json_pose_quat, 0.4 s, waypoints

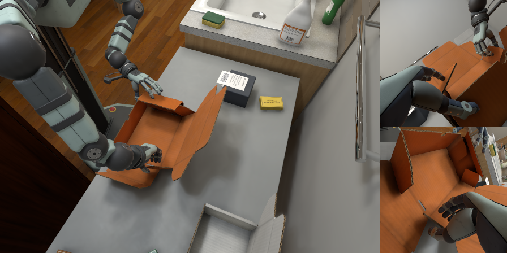R 427 -440 69, 19 -18 -97, 17 97 -15, 31, tips 13 18 105, 18 61 105, 3 61 105, -11 61 102. L 362 -177 84, 50 -51 -70, -65 30 -69, 81, tips 37 5 101, 18 -79 105, 3 -111 100, -12 -107 94. Base. Camera 593 -722 773, -7 53 -84, 99 13 0
{"right": {"position": [0.427, -0.440, 0.069], "rotation": [0.102, 0.077, 0.988, -0.085], "gripper": 0.031, "thumb": [0.013, 0.018, 0.105], "index": [0.018, 0.061, 0.105], "middle": [0.003, 0.061, 0.105], "ring": [-0.011, 0.061, 0.102]}, "left": {"position": [0.362, -0.177, 0.084], "rotation": [0.098, -0.455, 0.801, -0.378], "gripper": 0.081, "thumb": [0.037, 0.005, 0.101], "index": [0.018, -0.079, 0.105], "middle": [0.003, -0.111, 0.100], "ring": [-0.012, -0.107, 0.094]}, "base": [0.000, 0.000, 0.000]}

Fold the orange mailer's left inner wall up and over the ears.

{"right": {"position": [0.427, -0.441, 0.068], "gripper": 0.017, "thumb": [0.013, 0.026, 0.105], "index": [0.018, 0.055, 0.105], "middle": [0.003, 0.054, 0.105], "ring": [-0.011, 0.054, 0.102]}, "left": {"rotation": [0.098, -0.455, 0.801, -0.377], "gripper": 0.080, "thumb": [0.036, 0.003, 0.102], "index": [0.018, -0.077, 0.105], "ring": [-0.012, -0.107, 0.095]}}
